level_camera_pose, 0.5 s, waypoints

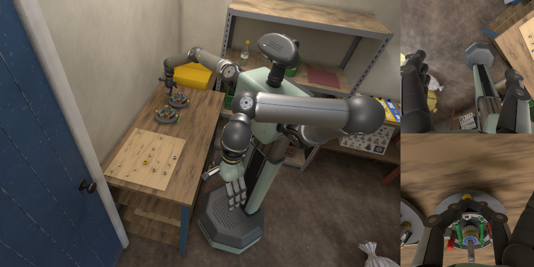R -165 1069 1532, 0 100 0, 28 0 96, 0, tips 0 -8 145, 23 102 130, 0 7 147, -23 102 130. L 125 626 404, 0 100 0, -52 0 86, 126, tips 0 76 145, 23 -74 147, 0 -74 147, -23 -74 147. Base. Camera 1135, 6 70 71, 100 -8 0
R459767633500600500528500596000t500500500i500500500m500500500r500500500 L531657351500600500448500586126t500500500i500500500m500500500r500500500 B500500500

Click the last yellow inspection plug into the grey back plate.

R459770633t500507497i500489509m500490495r500489509
